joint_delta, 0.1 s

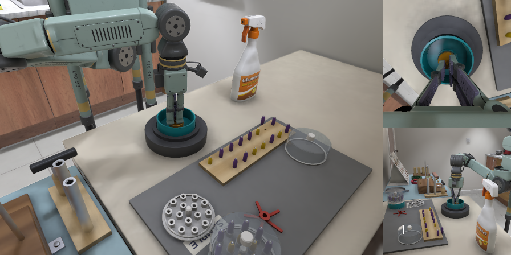R joints 53 107 -68 132 -63 94 1, 532 97 75, 0 0 -100, 99 -15 0, 7. Torso joints 618. Base. Camera 1065 -94 456, -73 34 -60, 40 92 2

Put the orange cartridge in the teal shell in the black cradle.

R500498496503496497501497 B500500500
